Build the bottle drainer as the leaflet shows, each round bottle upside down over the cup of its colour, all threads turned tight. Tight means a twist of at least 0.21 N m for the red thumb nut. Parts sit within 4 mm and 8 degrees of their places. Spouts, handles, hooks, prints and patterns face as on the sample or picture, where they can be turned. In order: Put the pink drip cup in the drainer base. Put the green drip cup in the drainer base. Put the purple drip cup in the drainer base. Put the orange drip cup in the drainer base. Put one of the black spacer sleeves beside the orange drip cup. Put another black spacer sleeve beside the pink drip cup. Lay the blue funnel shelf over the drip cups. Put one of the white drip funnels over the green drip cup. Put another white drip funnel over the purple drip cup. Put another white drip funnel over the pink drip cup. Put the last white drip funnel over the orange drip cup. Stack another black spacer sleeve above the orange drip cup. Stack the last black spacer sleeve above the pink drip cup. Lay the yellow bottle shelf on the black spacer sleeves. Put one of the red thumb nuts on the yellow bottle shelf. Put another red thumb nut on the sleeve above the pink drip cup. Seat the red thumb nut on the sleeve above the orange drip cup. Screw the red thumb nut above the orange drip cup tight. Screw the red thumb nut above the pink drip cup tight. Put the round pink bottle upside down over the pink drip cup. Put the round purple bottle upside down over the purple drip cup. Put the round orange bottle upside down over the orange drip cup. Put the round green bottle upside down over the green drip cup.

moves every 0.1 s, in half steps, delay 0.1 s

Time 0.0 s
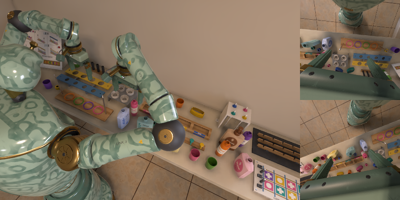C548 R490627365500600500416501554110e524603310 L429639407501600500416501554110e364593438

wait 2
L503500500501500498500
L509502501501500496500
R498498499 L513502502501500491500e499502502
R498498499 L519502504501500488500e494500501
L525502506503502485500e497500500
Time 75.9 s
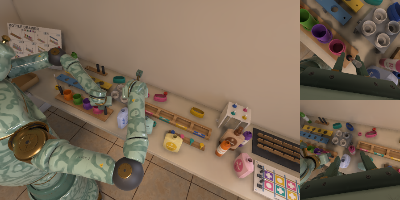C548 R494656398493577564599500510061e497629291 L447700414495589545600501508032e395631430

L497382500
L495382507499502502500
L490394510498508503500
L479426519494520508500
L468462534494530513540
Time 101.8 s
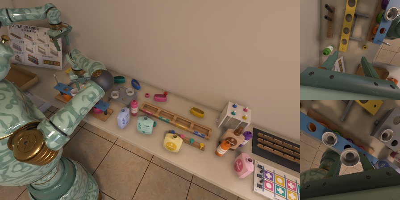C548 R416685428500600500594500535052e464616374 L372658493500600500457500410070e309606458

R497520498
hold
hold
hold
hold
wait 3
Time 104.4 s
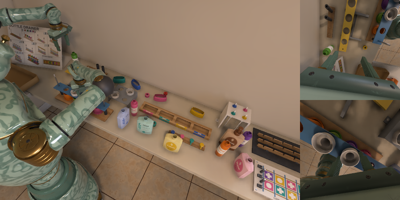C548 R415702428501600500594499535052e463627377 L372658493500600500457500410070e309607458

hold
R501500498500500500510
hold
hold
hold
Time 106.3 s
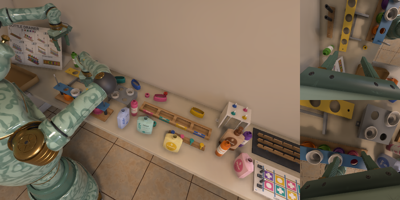C548 R433689435509599507600491498067e467619372 L372658493500600500457500410070e309607458

R587522533514552490500
R589522534519552491500
R588522535520552492500
R588524535520552492500
R588522535522552493500
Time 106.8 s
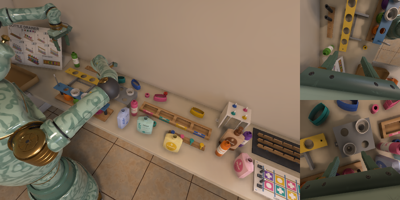C548 R457696445522597513585488449067e470625372 L372658493500600500457500410070e309607458

R584522533522550493500
R577520530520544492500
R567516526519538494500
R548510519513528495500
R528506513508518496500
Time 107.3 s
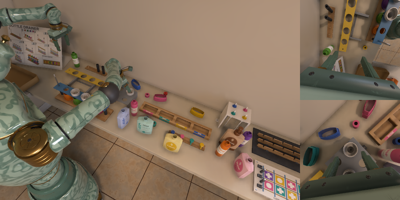C548 R479701454533592519554497416067e469633374 L372658493500600500457500410070e309607458

R511502505
hold
hold
R498500499502500501500
hold
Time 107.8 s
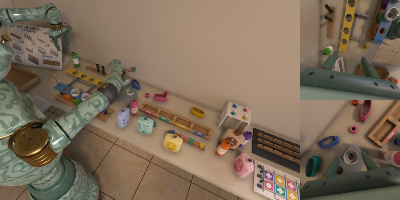C548 R483702456536591519547499412067e467635375 L372658493500600500457500410070e309606458

hold
hold
R500506500
R500518500
R500532500
R500540500
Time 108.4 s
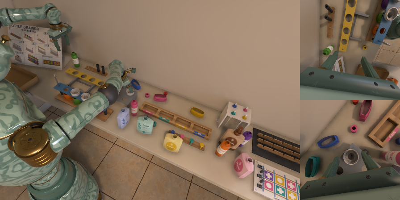C548 R483704456536591519547500412067e467637375 L372658493500600500457500410070e309606458

R498534499
R498522499
R498510499
hold
hold
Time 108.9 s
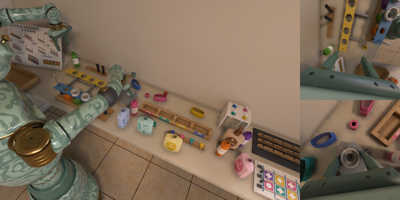C548 R483712456536591519547500412067e466642376 L372658493500600500457500410070e309607458

R500498500500500500477
hold
hold
hold
hold
R498498499500500500504
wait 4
R500484500
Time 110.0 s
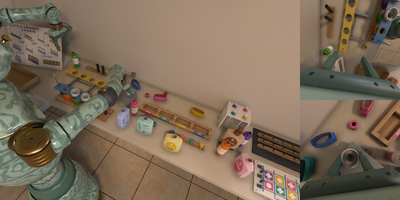C548 R483712456536591519547500412052e465642376 L372658493500600500457500410070e309607458

R500464500
R498434499
R497408498
R488390489
R473386479499502502500
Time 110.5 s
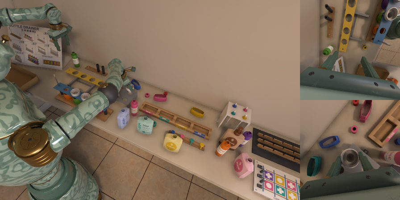C548 R482699456536591520547500412052e467633375 L372658493500600499457500410070e309607458

R446406459499504502500
R421430442500508500500
R405458430500508500500
R398476425497508500500
R395482423496508502500
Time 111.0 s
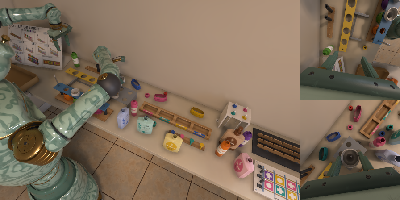C548 R466676444537591519543501410052e472614367 L372658493500600499457500410070e309606458

R394484425499508502500
R399498428499508502500
R410520433497508500500
R433548450497506500500e489524522
R456568469499504502500
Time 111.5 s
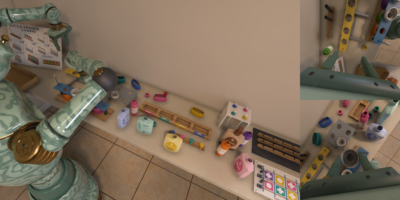C548 R440675424539591516537500407052e469607366 L372658493500600499457500410070e309606458

R477564484
R492544494
R497520498
R498504499
hold
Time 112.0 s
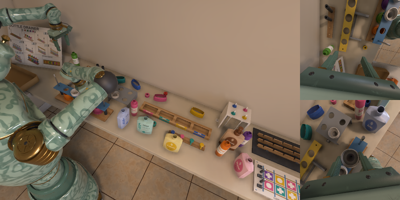C548 R434688420538591514535500406052e468615370 L372658493500600500457500410070e309607458

hold
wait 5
R501508498
R501520498
R501532498
R500538500
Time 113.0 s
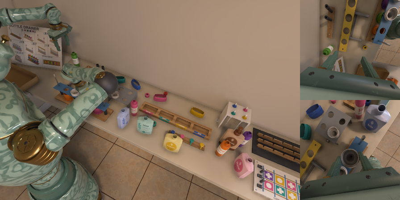C548 R435690420538591515535500406052e469616371 L372658493500600500457500410070e309607458

R498530499
R498522499
R500516497
R500512497
hold
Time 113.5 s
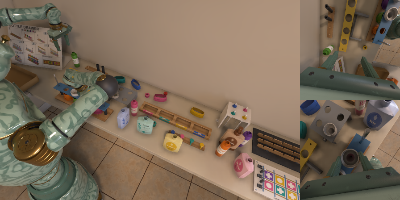C548 R435698420538591515535500406052e468621372 L372658493500600500457500410070e309607458

R500500500
hold
hold
R500504500
R500510500
R498512499
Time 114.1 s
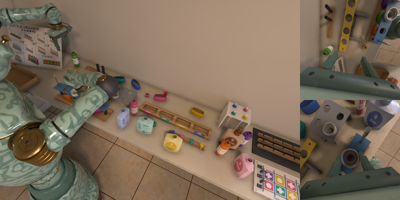C548 R435699420538591515535500406052e468622372 L372658493500600500457500410070e309607458

R498512499
hold
hold
R501500498
hold
hold
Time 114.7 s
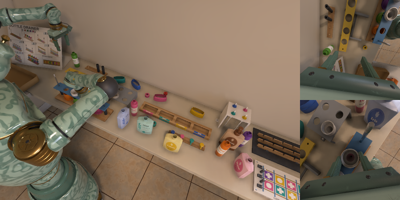C548 R435702420538591515535500406052e468624373 L372658493500600500457500410070e309607458

hold
R498500499500500500511
hold
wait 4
R501486498 L510504493500500500497
R504468498 L525512486
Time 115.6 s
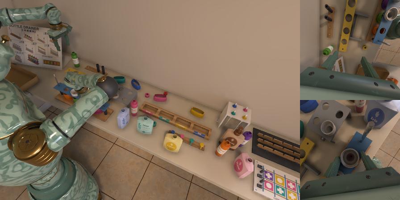C548 R434702420538591515535500406063e468624373 L372658493500600500457500410070e309607458

R509444494 L547524472
R520424490 L568532460
R542414479 L584540451
R563414466 L593546446
R582428458 L598550442
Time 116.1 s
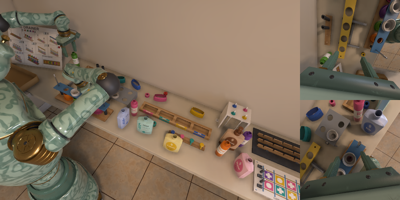C548 R439686417538591515536500407063e473613366 L387666485500600500457499409067e319608461

R592440453 L598550442
R596446451 L597550444
R596448451 L598548445
R598450449 L598550445
R599450448 L597550444
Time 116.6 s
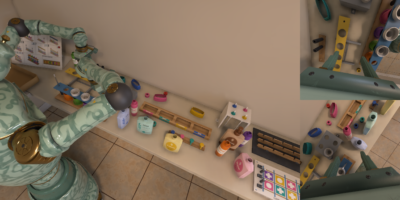C548 R464669405538591515536501407063e487604341 L413680471499600500458499409067e343614462

R598448449498502499500 L599550443
R596448451 L598548445
R598448449 L598550445
R596450451 L595548445
R586454455 L588544449
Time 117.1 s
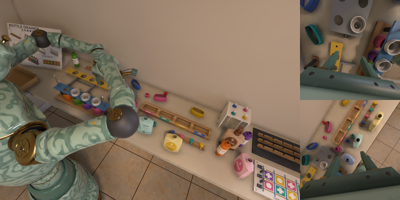C548 R491655392538591514535500406063e492602315 L440693456499600499458499409067e370624454

R574460462 L575538457
R553470474 L552526471
R530482485 L533516484
R512492494 L516506494
hold
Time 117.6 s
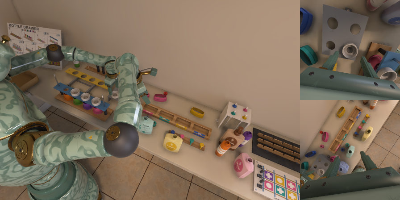C548 R509646384538591514535500406063e492603304 L458703446499600499458499409067e388633440

L499498502
R498498499
hold
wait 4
R497498500
hold
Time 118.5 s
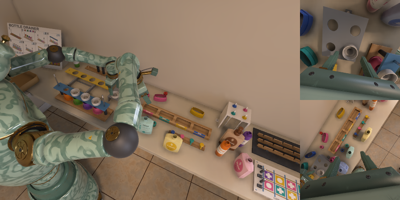C548 R509645383538591514535500406063e492603303 L458703446500600500458499409067e388634439

L497500500
hold
hold
L500506500
L498516499
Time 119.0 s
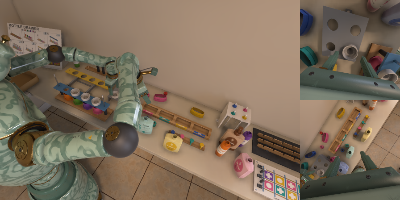C548 R509645383538591514535500406063e492603303 L458703446500600500458499409067e388634439

L498530499
L498538499
L498534499
L500520500
L501510498
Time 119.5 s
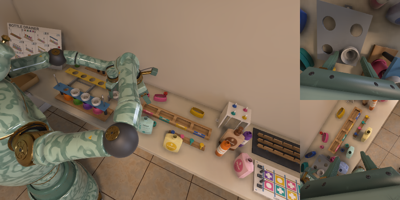C548 R509645383538591514535500406063e492603303 L458711446499600499458499409067e389639439

hold
hold
L497498500500500500478
hold
hold
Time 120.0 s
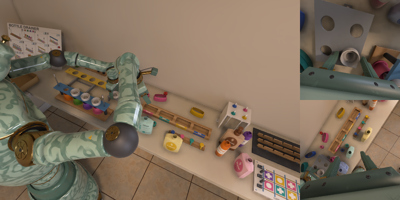C548 R509645383538591514535500406063e492603303 L458712446499600499458499409063e389640438

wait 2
L500498500500500500493
L500498500500500500504
hold
L498500499
hold
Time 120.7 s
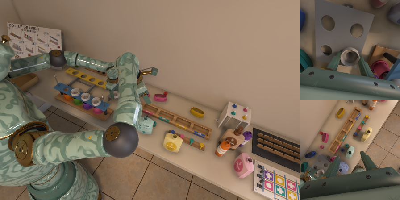C548 R509645383538591514535500406063e492603303 L458712446499600499458499409052e389640438

hold
L500486500
L500468500
L498442499
L494422498
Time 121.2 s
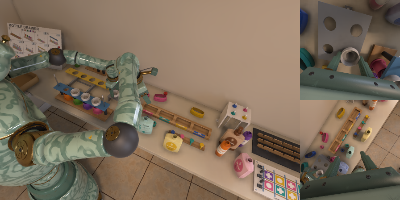C548 R509645383538591514535500406063e492603303 L458708446499600499458499409052e389638439

L474420499
L450432498
L420452499
L395468499
L382476500
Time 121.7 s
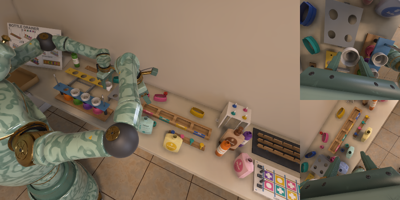C548 R509645383538591514535500406063e492603303 L445690445500600500458500409052e377623448

L378478499
L376480498
L376480498
L376478498
L376478498
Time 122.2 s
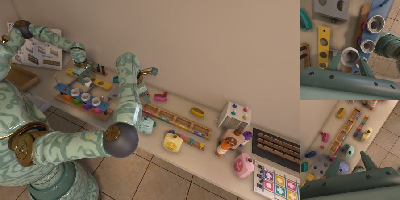C548 R509645383538591514535500406063e492603303 L412684445500600501457501410052e347615461

L376484498
L382492497e386498498
R500500500 L401510498e406508494
L428528498e435516495
L457536499
